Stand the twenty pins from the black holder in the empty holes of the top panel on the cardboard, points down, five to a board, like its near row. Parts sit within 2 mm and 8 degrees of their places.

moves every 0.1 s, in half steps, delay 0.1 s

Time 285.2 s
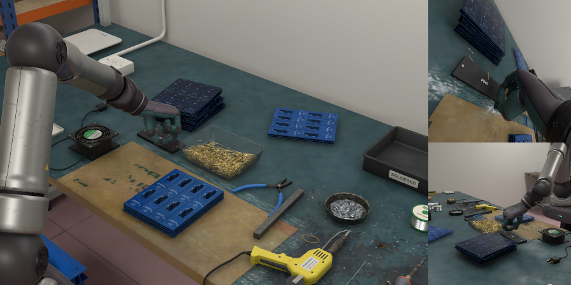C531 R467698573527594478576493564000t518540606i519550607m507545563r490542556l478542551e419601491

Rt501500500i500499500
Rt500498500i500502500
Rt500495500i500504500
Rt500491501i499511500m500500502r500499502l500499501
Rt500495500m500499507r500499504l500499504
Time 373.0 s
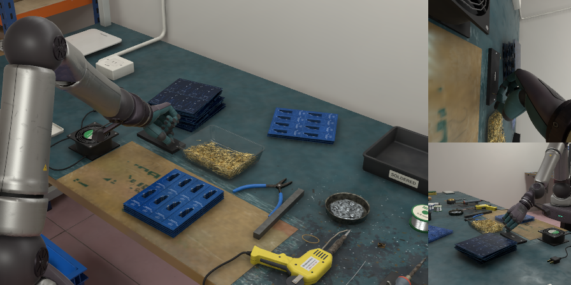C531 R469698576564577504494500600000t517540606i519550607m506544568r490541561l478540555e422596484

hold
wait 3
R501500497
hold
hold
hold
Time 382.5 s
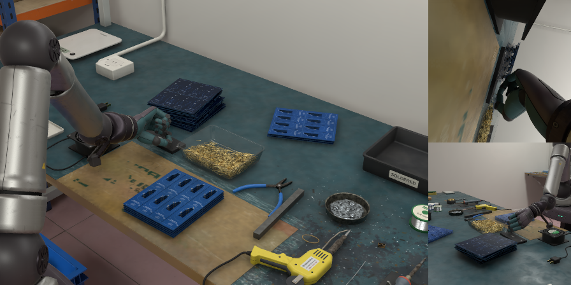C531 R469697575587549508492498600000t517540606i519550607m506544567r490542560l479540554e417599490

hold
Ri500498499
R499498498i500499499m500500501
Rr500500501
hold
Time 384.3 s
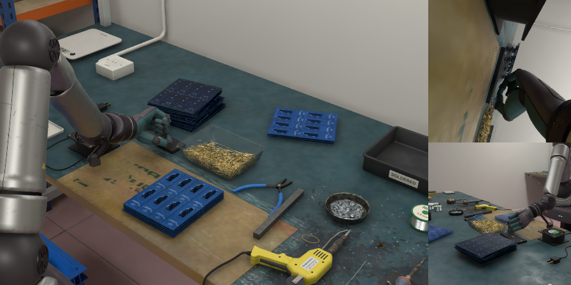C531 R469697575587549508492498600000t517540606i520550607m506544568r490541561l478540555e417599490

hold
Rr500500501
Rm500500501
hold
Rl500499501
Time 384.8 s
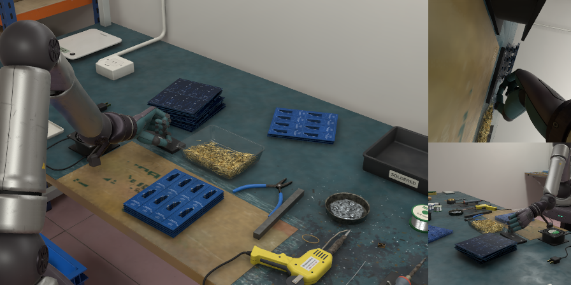C531 R469697575587549508492498600000t517539606i520550607m506544569r490541562l479540556e417599490

Rm500500501r500500501
hold
hold
R499500496
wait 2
R499498498
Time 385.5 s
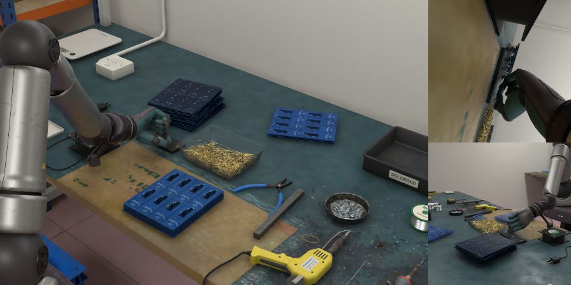C531 R469697575587549508492498600000t517539606i520550608m506544570r490541563l479539557e417599490

Rt500501500
hold
hold
hold
R499498498
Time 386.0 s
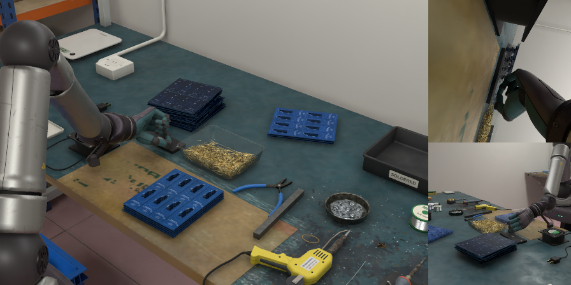C531 R469697575587549508492498600000t517539606i520550608m506544570r490541563l479539557e417599490

hold
hold
hold
hold
hold
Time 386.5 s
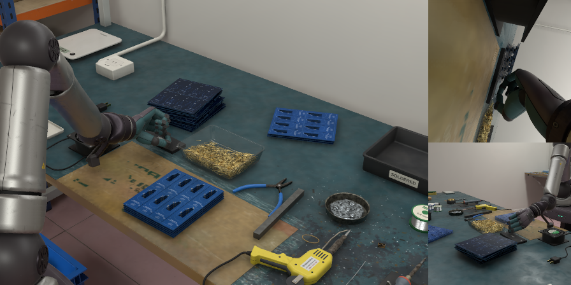C531 R468697575587549508492498600000t517539606i520550608m506544571r490541563l479539557e417599490

hold
hold
hold
R499500496
hold
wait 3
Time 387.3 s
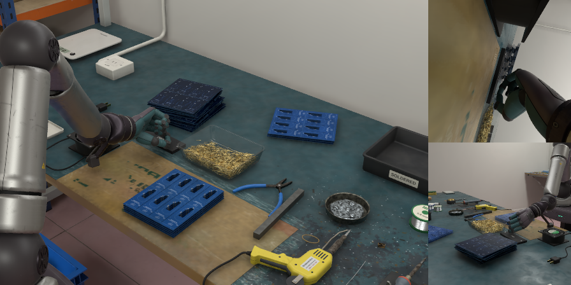C531 R468697575587549508492498600000t517539606i520550608m506544571r490541563l479539557e417599490

R499498498
hold
hold
hold
R499498496
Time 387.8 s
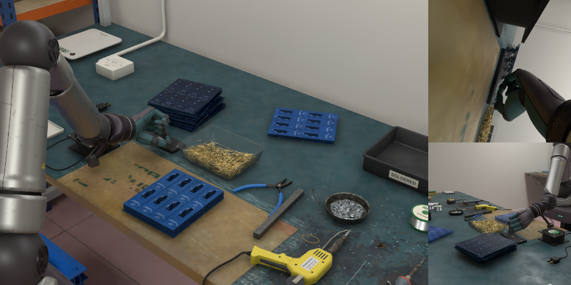C531 R468697575587549508492498600000t517539606i520550608m506544571r490541563l479539557e417599490

hold
hold
R499498496
hold
R499498496
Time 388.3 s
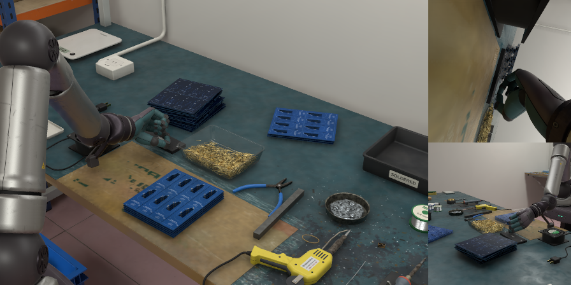C531 R468697574587549508492498600000t517539606i520550608m506544571r490541563l479539557e417599490

hold
hold
hold
hold
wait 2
Rt500499500i500499500
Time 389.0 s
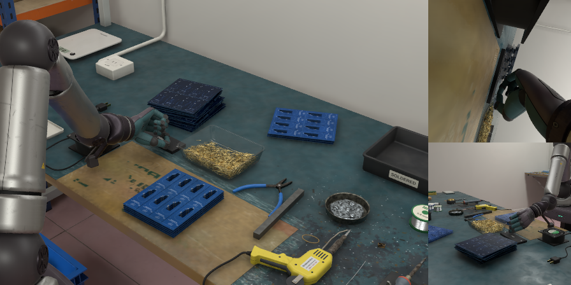C531 R468697574587549508492498600000t517539606i520550608m506544571r490541563l479539557e417599490

Rt500498500i500502500
Rt500495500i500505500
Rt500493501i499511500m500500501r500500501l500500501
Rt500496500m500500502r500500502l500500502
Rm500500503
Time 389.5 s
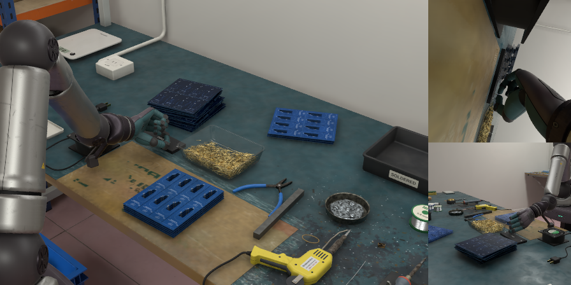C531 R468697574587549508492498600002t517534607i519558608m506544571r490541563l478539557e417599490

Ri499501500r500500502
Ri499500500l501500501
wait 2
Rm500500501
R499496498
R499492498
R501488497500506504500
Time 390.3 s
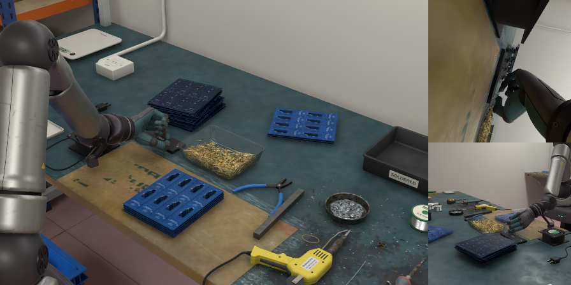C531 R468697574587549508492498600004t517533606i518561608m506544574r490541566l479539559e416599490

R501488497501518513500
R502490499502528521500
R500494500504532526500
R500496500504534526500
R501496497506534526500
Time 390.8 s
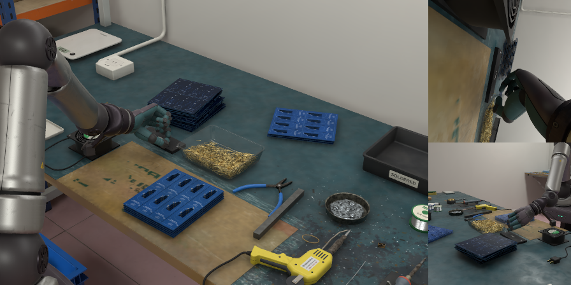C531 R468696574581559495508497600004t517533606i518561608m506544574r490541566l479539559e416598489

R501496497507534525500
R501496497507534525500
R499496498509534524500
R501498497509534524500
R501498497511532524500
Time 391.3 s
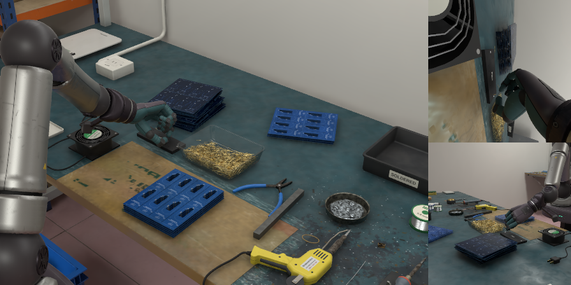C531 R467696573565573480534496594004t517533606i518561608m506544574r490541566l479539559e419599490

R503498497513532523500
R503498497515534522500
R503498497517534521500
R503500497516534520500
R503498497518532519500
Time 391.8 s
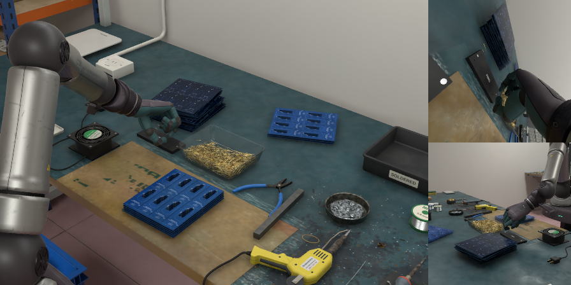C531 R467696573545585474557494582004t517533606i518561608m506544574r490541566l479539559e422600490

R501500497518532519500
R503498497520532518500
R503500497516526513500
R501500497509516507500
hold
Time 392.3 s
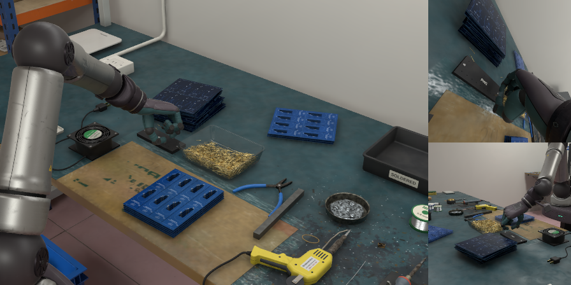C531 R467697573528593478575493566004t517533606i518561608m506544574r490541566l479539559e423600491

hold
hold
hold
R501502497
R501508497
hold
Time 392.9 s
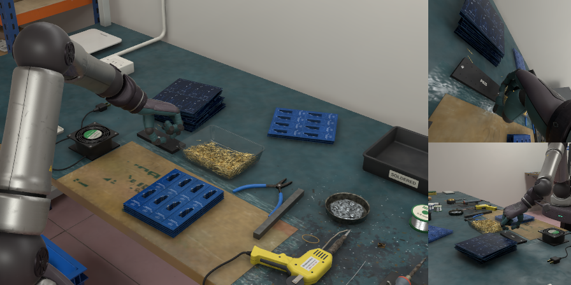C531 R467698573527594478576493565004t517533606i518561608m506544574r490541566l479539559e423601491

hold
hold
hold
hold
R501500497
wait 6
Rt501505500i501495500
hold
Rt500504500i500495500
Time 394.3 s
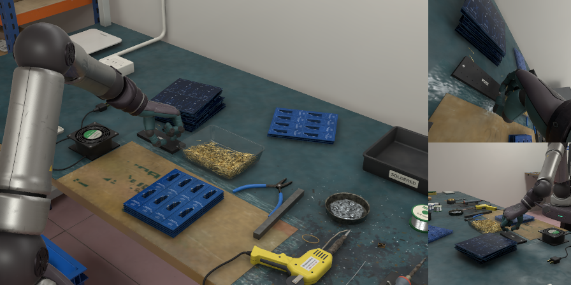C531 R467698573528594478576493565001t518535606i518559608m506544574r490541566l479539559e423601491

Ri500495500
Ri501495500
Rt500501500
Rt500503500
Rt500504500
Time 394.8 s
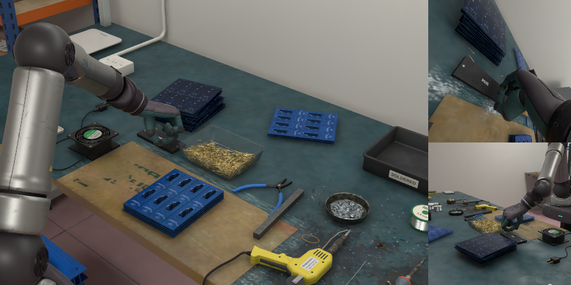C531 R467698573528594478576493565000t518538606i520552608m506544574r490541566l479539559e423601491

Rt500504500
Rt500502499i500496498m500500499r500500499l500500499
Rt501503497i501494496m500500497r500500498l500500498
Rt501509493i502489492r500500497l500500497
Rt502515490i503485489m500500497r500500497
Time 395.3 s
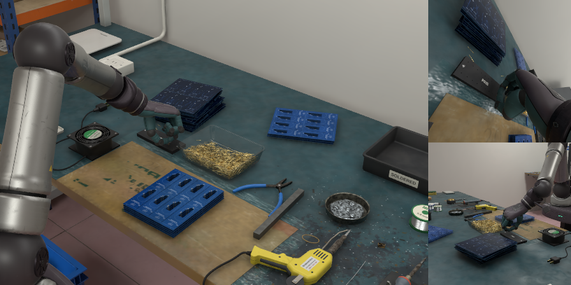C531 R467698573528594478576493565000t518540606i520551608m506544572r490541564l479539558e423601491

Rm500500497r500500497l501501497
R499496496m500500497r500500497
R499492496m500500497r500500497l501501498
Rm500500497r500500497l500500498
R499494498
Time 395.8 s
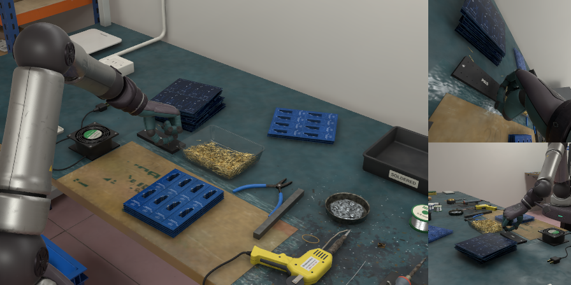C531 R467698573528594478576493565000t517540606i519551608m507544568r490541560l479540554e423601491

Rm500500497r500501497l500500498
hold
Rm500500497l500501499
hold
Rm500501498r499501499l500501499
hold
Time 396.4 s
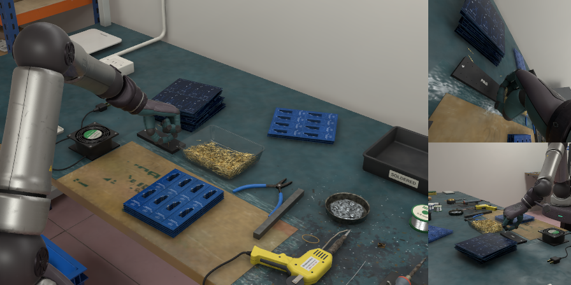C531 R467698573528594478576493565000t517540606i519551608m507545563r490542556l478541551e423601491

R501496497
R501494497
R501492497
R499490498
R499488498
R499486498
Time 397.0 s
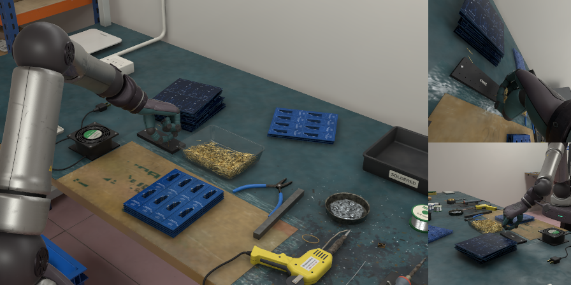C531 R467697573528594478576493565000t517540606i519551608m507545562r490542556l478541551e423600490

R501482497
R500476496501500502500
R501464487
R503452473
R506446448499498503500
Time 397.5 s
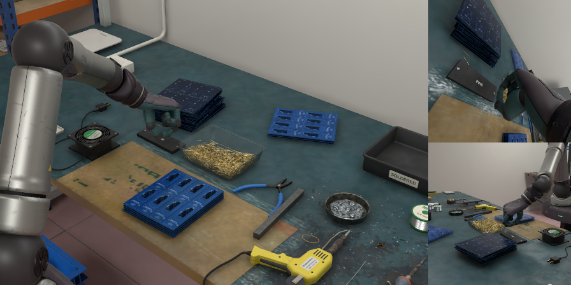C531 R467692572527594478576493565000t517540606i519551608m507545562r490542556l478541551e423597487

R511450417499496503500
R514468392499496503500
R517490378498496501500
R514514387
R513530405497498503500
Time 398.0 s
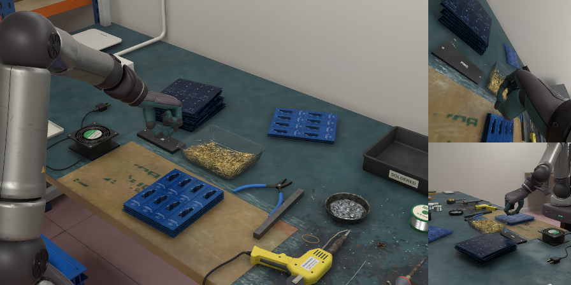C531 R469685552526594478574495567000t517540606i519551608m507545562r490542556l478541551e421587469

R508536433
R504536460
R501526480
hold
hold
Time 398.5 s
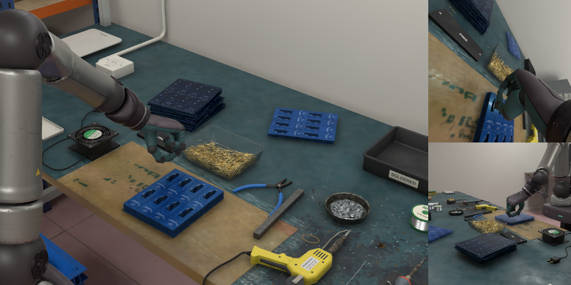C531 R471692541525594477574497567000t517540606i519551608m507545562r490542556l478541551e421586466

R499500498500498500500
hold
R501498497
hold
hold
hold
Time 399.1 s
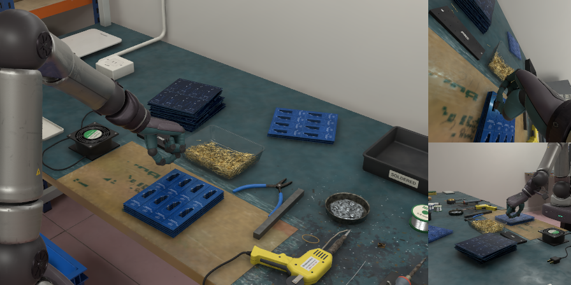C531 R471692541525594477573497568000t517540606i519551608m507545562r490542556l478541551e421586466

R503500492496502495500
R508500488494502490500
R509502486491500487500
R509502486491500488500
R506502489495500491500
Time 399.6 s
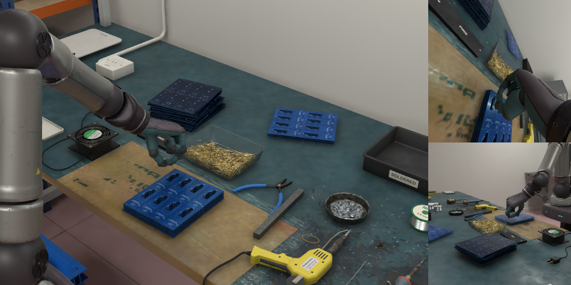C531 R472692539531591473573495568000t517540606i519551608m507545562r490542556l478541551e420587468

R503502492
R502502495
R500504496
R501504497
R501504497
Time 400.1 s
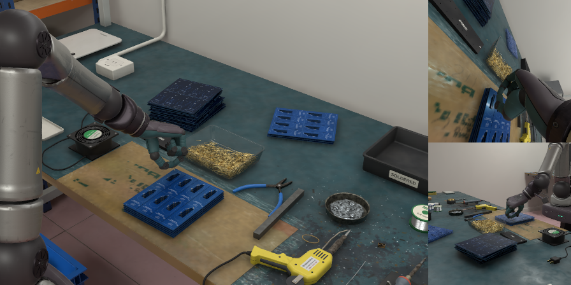C531 R473693538533590472573494568000t517540606i519551608m507545562r490542556l478541551e420587469

R501502497
hold
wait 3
R500500496
R500502496
R500504496
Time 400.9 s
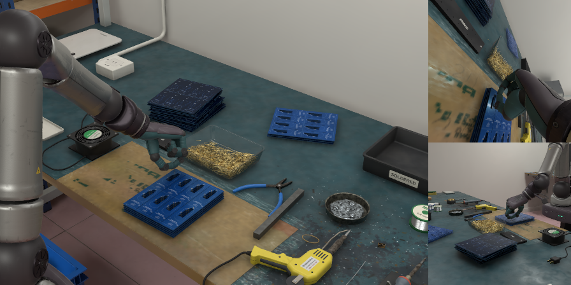C531 R473694538533590472573494568000t517540606i519551608m507545562r490542556l478541551e420587469

R499506498
hold
hold
hold
hold
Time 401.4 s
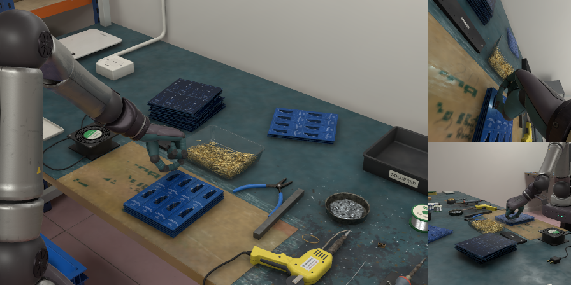C531 R473695538533590472574494568000t517540606i519551608m507545562r490542556l478541551e420588470

hold
Rt501508496i501492495
R501500497t500500501i500499500
Rt500497500i499502500
Rt500495500i497505500
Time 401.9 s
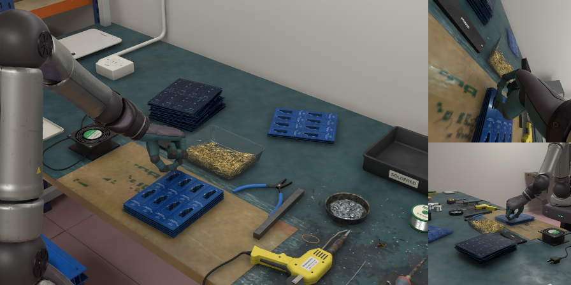C531 R473695538533590472573494568000t517540607i520551609m507545562r490542556l478541551e420588470

Rt500492500i499510500m500499503r500499502l500499501
Rt500495500i498508500m500499506r501497503l501497503
Rm500500507r500499506l501498505
Rm500500506r500499504
Rm500500505r500500503l500500502
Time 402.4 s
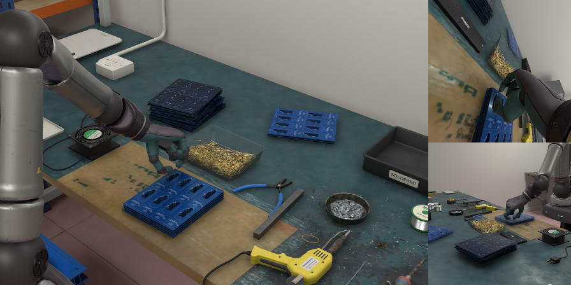C531 R473695538533590472573494568004t517533607i518561609m507544569r490540561l479539555e420588470

Ri500500499m500499504r500500502l500500502
R499496496m500500502r500500502
R499490496m500500502r500500502
R503480497r500500502l501500502
R510470498r500500502
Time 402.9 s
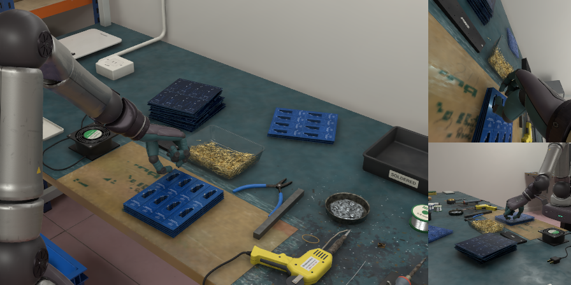C531 R473694538533590472573494568004t517533607i518561608m507544574r490540564l478539558e420587469

R513470499r500500502l500500502
R508480499
hold
hold
hold
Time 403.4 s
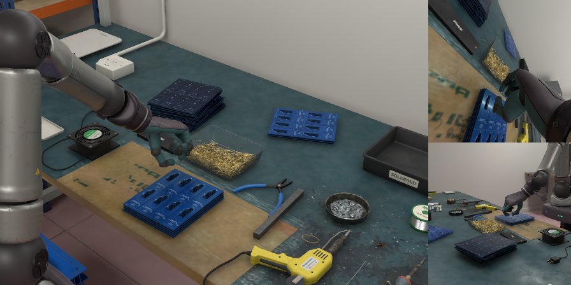C531 R475690538533590472573494568004t517533607i518561608m507544574r490540566l478539560e420586467

hold
R498488501503504501500t500498500i500502500
R498478505505508502500
R494468517507516502500
R491466531510524503500
R487468554514532503500e507514534
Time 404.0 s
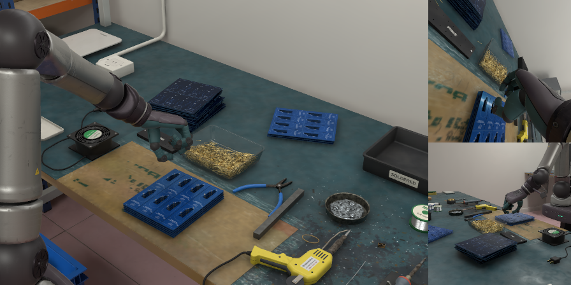C531 R474686541530591472579493561007t517531607i518563608m507544574r490540566l478539560e420586467

R482472569516536502500e508522548
R481482578518538502500
R478488581519540504500
R478494581519540504500
R478498581519540504500
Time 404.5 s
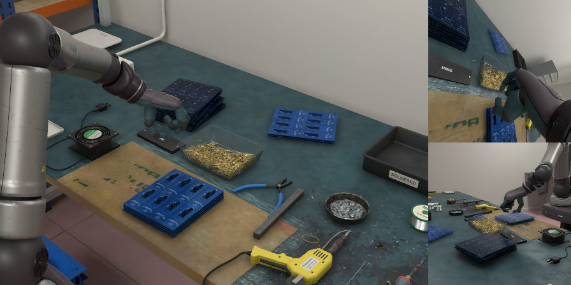C531 R469682558520595477593489535007t517531607i518563608m507544574r490540566l478539560e421593480

R478504581519540504500
R478508581519540504500
R478512581519540504500
R479514579519538504500
R479518579519538504500
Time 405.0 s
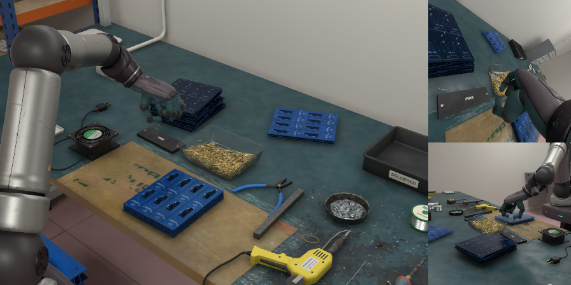C531 R464684577512598486599489504007t517531607i518563608m507544574r490540566l478539560e420606497

R481522578519540504500
R480528576519540504500
R479532574519540504500
R481536567518538502500
R482540560518536502500
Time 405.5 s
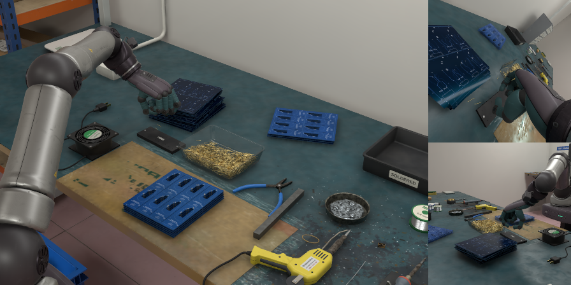C531 R459691594506600496596493473007t517531607i518563608m507544574r490540566l478539560e419629514

R486542548516532502500
R489544532514528503500
R493538516511520502500
R497530503509514501500
R499516498507508502500
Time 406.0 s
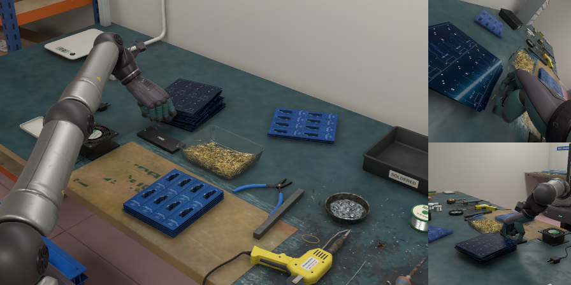C531 R457700602505600505588498453007t517531607i518563608m507544574r490540566l478539560e420655522

hold
hold
hold
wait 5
R500498500501498497500
R501500502505494496500
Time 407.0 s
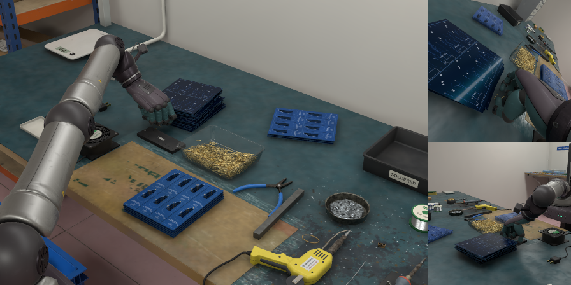C531 R457701602505600506588499452007t517531607i518563608m507544574r490540566l478539560e420655522

R501504502
R499504498
R499508496
R499508496
R500504496502500499500
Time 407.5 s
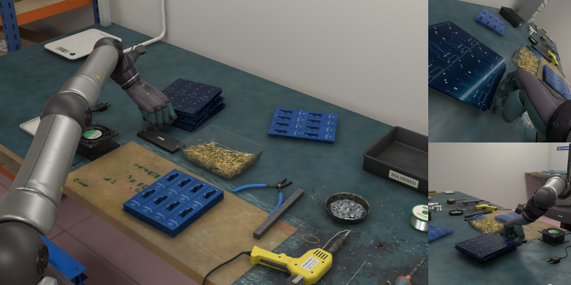C531 R457703603506600508589498455007t517531607i518563608m507544574r490540566l478539560e419649521

hold
hold
hold
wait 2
R500498494
hold
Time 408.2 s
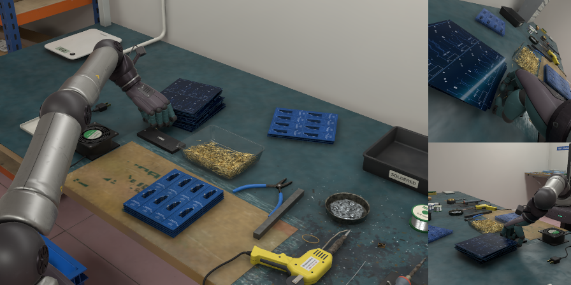C531 R457703603507599509589498455007t517531607i518563608m507544574r490540566l478539560e419648520

hold
hold
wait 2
R501500497
R501502497
hold
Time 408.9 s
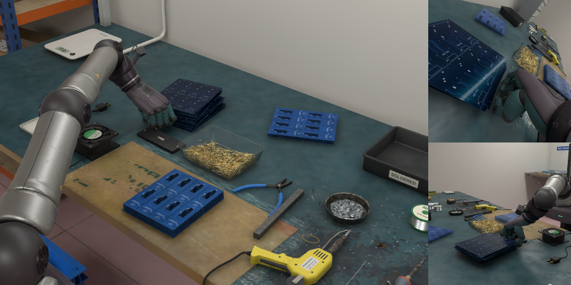C531 R457703603507599508589498455007t517531607i518563608m507544574r490540566l478539560e419647520

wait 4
R499500496
hold
hold
hold
R501500497
Rt500499500
hold
hold
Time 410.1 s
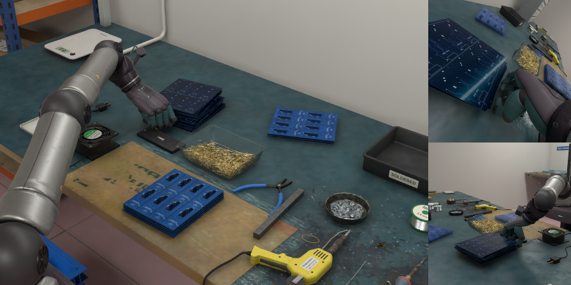C531 R457704603506599509589498455007t517531606i518563608m507544574r490540566l478539560e419647520

Rt500504500i500495500
hold
Ri500495500
Rt500503500i500495500
Ri500495500
Rt500497500i501495500
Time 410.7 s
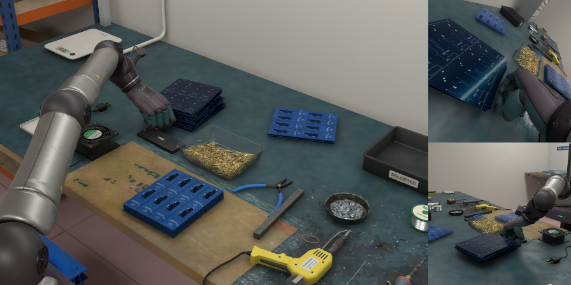C531 R457704603507599509589498455000t517535606i518557608m507544574r490540566l478539560e419647520

Ri501495500
Rt501500500i500498499m500500499r500500499l501500499
Rt500503500m500500497r500500497l501500498
Ri500500499l501500497
Rt500502500m500500497r500500497
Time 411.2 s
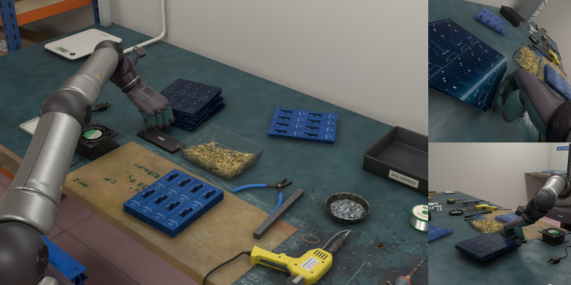C531 R457704603506599509589498455000t518536605i519552607m507544572r490540564l479539558e419648520

Ri500499500m500500497l500501498
Rt500501500r500501498
Rt500501500m500500498l500501499
Ri500499500
Rt500501500l500500499
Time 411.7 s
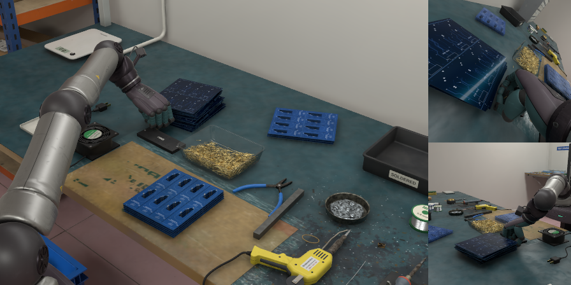C531 R457704603507599508589498455000t518538605i519551607m507544569r490541561l479540556e419648520

R500494496
R499490496t500502500i500499500
R498482494r500501499
R495478493
Ri500498499
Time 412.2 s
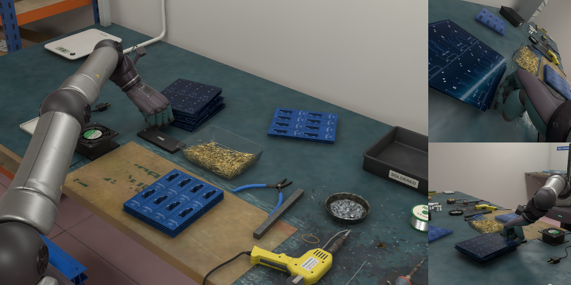C531 R457702603507599508589498455000t518538606i519551607m507544568r490541561l479540555e419646520

hold
hold
R500496496500494500500
R500492494497488499500
R498488490496480500500
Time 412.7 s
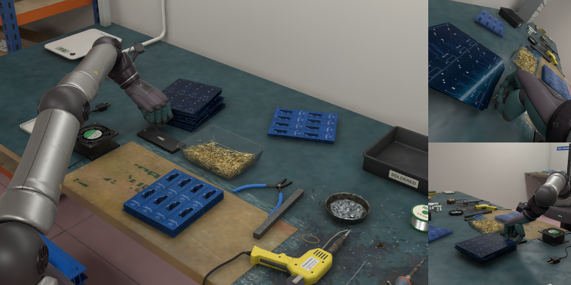C531 R456701602506599508590498456000t518538606i519551607m507544568r490542560l479540555e419642519

R495486487495474498500
R495484482493466498500
R495482481493460498500
R497482480491456499500
R496484478490454497500
